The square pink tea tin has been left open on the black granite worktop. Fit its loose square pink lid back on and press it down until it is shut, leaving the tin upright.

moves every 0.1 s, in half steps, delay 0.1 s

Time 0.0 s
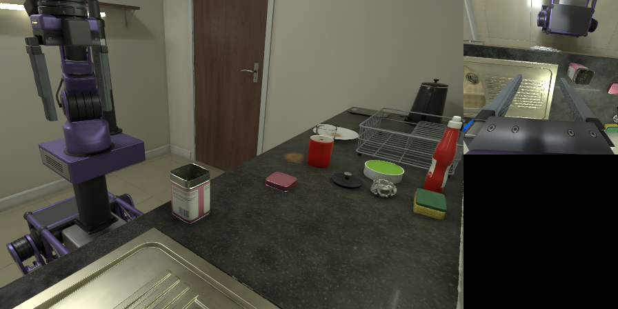C522 R436534368500600501561499579080e397471446

hold
R510502506
R527506518499500498500
R546510531496500497500
R561516544496500497500
R573520551498500496500
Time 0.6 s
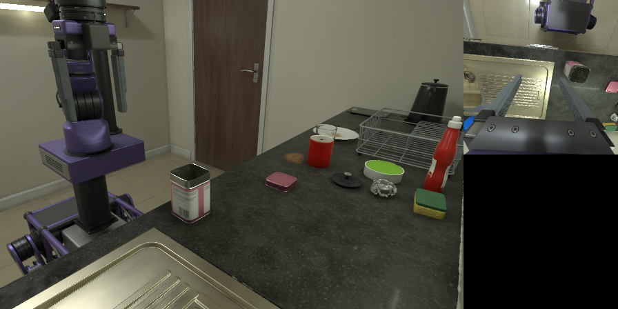C522 R443536373502600499561500579080e397471448

R581524554497500495500
R583526558495500494500
R584526560496500495500
R583528558497500495500
R585532557497500495500
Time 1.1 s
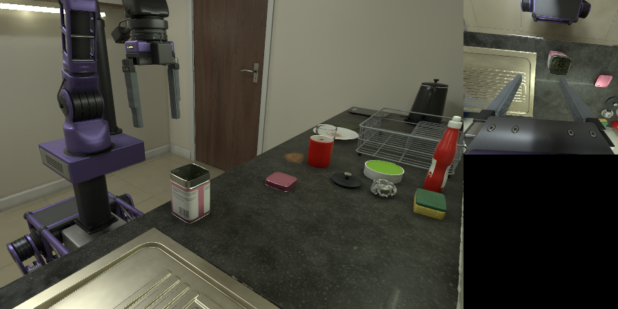C522 R465543389506600496561500579080e400470454

R582532556496500495500
R582534556496498495500
R580536557497500493500
R581536559497500493500
R580538557496500495500
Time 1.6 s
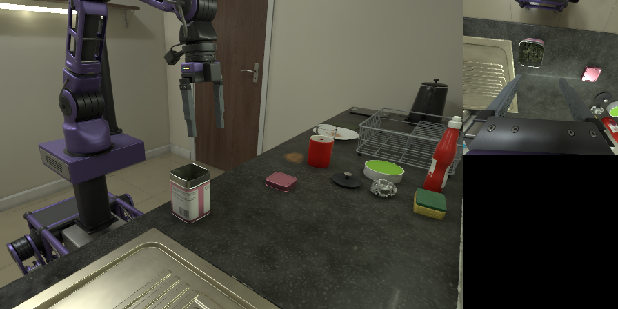C522 R488552405510599492561500579080e408472456

R580538555496500495500
R580540555497500495500
R580542555497498495500
R580546555495500494500
R577548554495500494500
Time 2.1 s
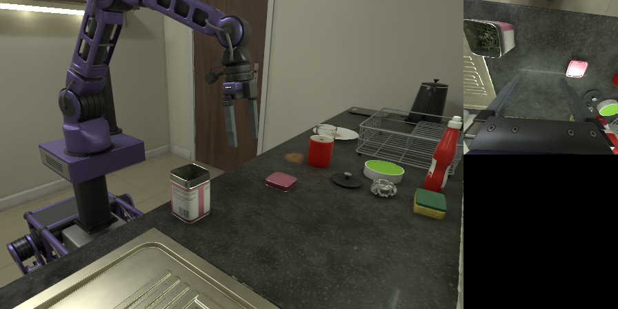C522 R510564420514598489561500579080e420477457

R576548552497500495500
R575552551497500495500
R572556550495500494500
R570560549495500494500
R560560542
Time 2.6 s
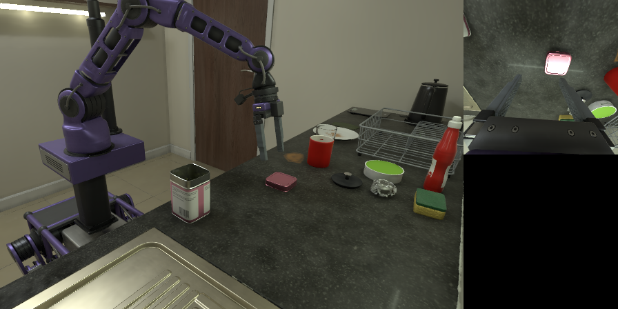C522 R530578434519597485561500579080e435486461

R547560533
R530550521499498498500
R516540510
R505522502
R500508500
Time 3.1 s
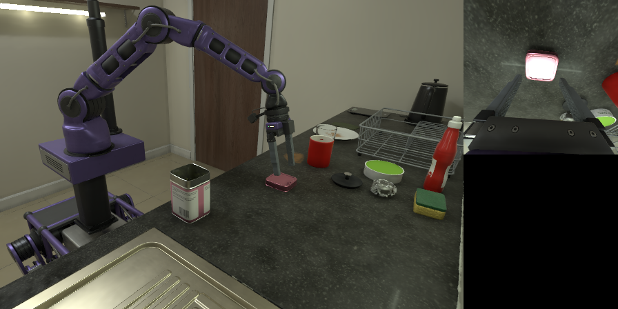C522 R539592441520597484561501580080e446496464

R498502501
hold
hold
R498508501500502500500
R495522503
R495528503500502500500
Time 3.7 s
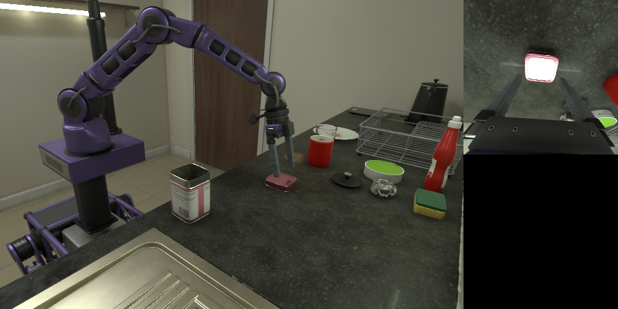C522 R539593441520597484561500579080e447497464

R498524501
R498516501
R500510500
R500506500
hold
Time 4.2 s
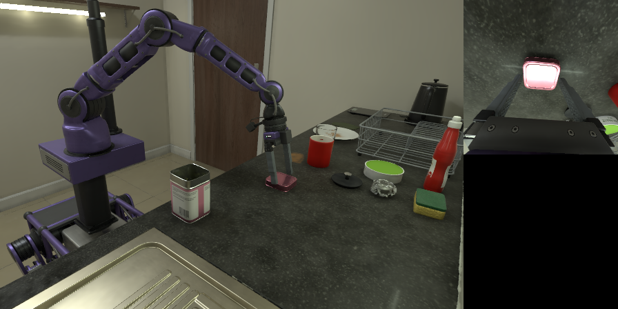C522 R538598441520597484562500579080e448498464

hold
R500502500500500500497
hold
hold
R500508500500500500497
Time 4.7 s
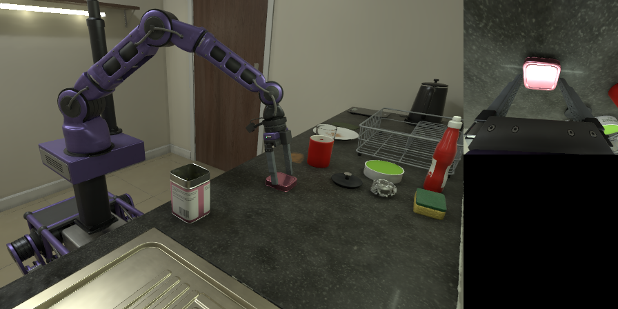C522 R538599441521597484562500579078e448498464

R500512500
R500514500
R500516500501500502490
R500516500501500502490
R500516500501500502490
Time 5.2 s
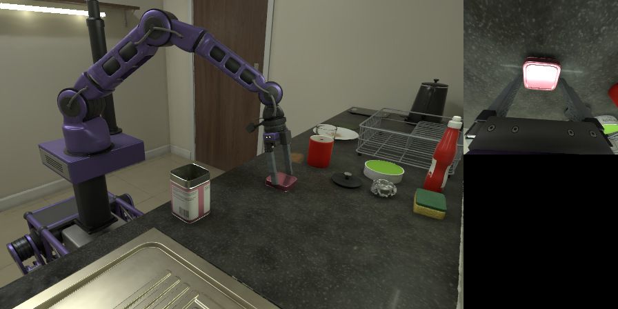C522 R538599441521596484562500579077e448498464

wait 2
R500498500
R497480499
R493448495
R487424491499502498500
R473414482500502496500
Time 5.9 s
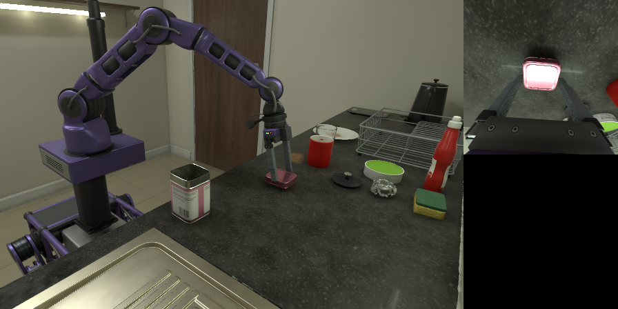C522 R538594441520597484562500579077e446496464

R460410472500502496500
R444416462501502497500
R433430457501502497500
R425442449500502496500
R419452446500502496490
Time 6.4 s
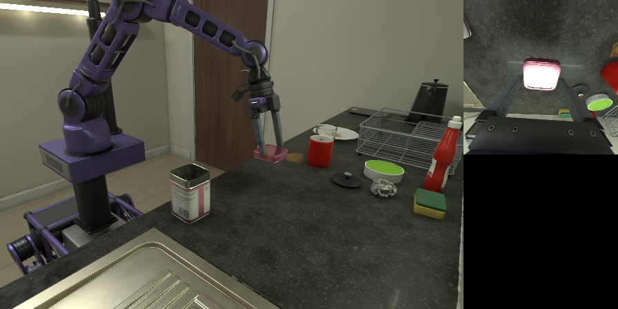C522 R525571433524596484563497578076e429481462

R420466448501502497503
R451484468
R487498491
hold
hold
